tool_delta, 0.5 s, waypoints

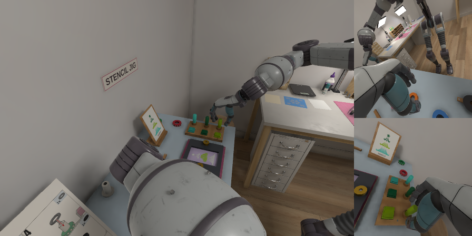R 238 552 775, 0 100 3, -76 -2 65, 45, tips 21 25 153, 34 90 154, 9 91 154. L 31 503 288, 0 100 0, -86 0 -51, 51, tips 21 -23 153, 34 -93 155, 9 -94 154. Base. Camera 625, 0 57 82, 100 -1 0

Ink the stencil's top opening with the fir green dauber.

R500501481502501500501t500499500i500500500m500500500 L500500500500500500499t500500500i500500500m500500500 B500500500
